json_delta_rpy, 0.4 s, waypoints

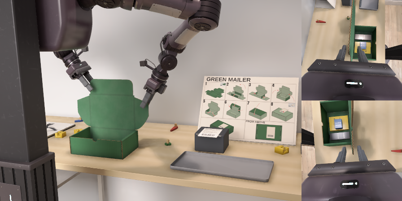R 435 -173 192, 1 50 -87, 100 2 2, 35. L 432 73 256, 7 -62 -78, -100 -2 -8, 35. Base. Camera -894 -745 492, 91 37 -19, 37 -93 -3

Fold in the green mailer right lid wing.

{"right": {"position": {"x": 0.2, "y": 2.5, "z": -5.4}, "rotation": {"roll": 0.1, "pitch": 0.0, "yaw": 0.0}}, "left": {"position": {"x": 0.3, "y": -10.0, "z": 0.3}, "rotation": {"roll": 0.1, "pitch": 0.3, "yaw": 0.0}}, "base": {"forward": -0.1, "left": 0.0, "turn_left": 0.0}}
